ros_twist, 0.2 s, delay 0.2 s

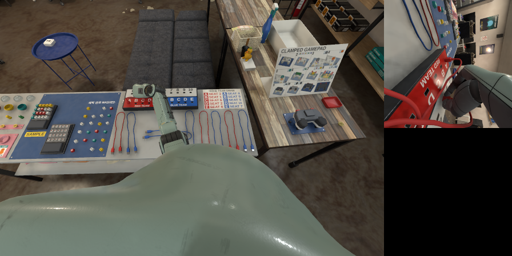R 685 475 53, 65 20 -73, -22 97 7, 0, tips 17 44 147, 21 69 151, 8 54 76, -13 52 67. Base. Camera 88 12 847, 46 11 -88, 23 -97 0

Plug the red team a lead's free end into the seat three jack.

twist: {linear: {x: 0.001, y: 0.005, z: 0.027}, angular: {x: 0.00, y: 0.00, z: 0.00}}
gripper: {position: 0.000}
thumb: {thumb_x: -0.030, thumb_y: -0.150, thumb_z: 0.073}
index: {index_x: -0.036, index_y: 0.169, index_z: 0.098}
middle: {middle_x: 0.000, middle_y: 0.000, middle_z: 0.000}
ring: {ring_x: 0.000, ring_y: 0.000, ring_z: 0.000}
cmd_vel: {linear: {x: 0.000, y: 0.000}, angular: {z: 0.00}}
